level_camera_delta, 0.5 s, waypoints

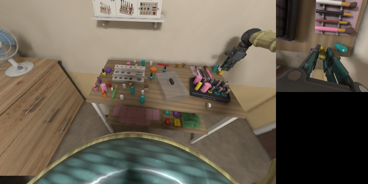R 690 485 652, 0 100 1, 29 -1 96, 20. Camera 582, 0 77 64, 100 0 0

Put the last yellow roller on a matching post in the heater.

R449424444499500501490
